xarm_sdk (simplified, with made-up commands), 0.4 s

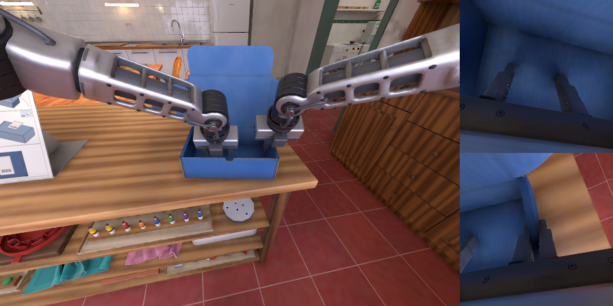R 533 -121 46, 47 -1 -88, -1 -100 0, 9. L 534 35 18, 48 0 -88, 0 -100 0, 60. Base. Head 0 38. Camera 125 0 333, 79 0 -61, 0 -100 0
right.set_servo_cartesian([533.3, -120.6, 46.0, 179.7, -28.2, -0.6])
right.set_gripper_position(67)
left.set_servo_cartesian([534.4, 34.7, 18.0, 180.0, -28.8, -0.1])
left.set_gripper_position(462)
base.move(0.0, 0.0, 0.0)
head.move(0.0, 37.9)

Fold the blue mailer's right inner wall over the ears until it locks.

right.set_servo_cartesian([533.6, -120.5, 23.1, 179.7, -28.0, -0.4])
right.set_gripper_position(68)
left.set_servo_cartesian([533.9, 34.9, 8.1, 180.0, -27.9, -0.2])
base.move(0.1, -0.1, 0.0)
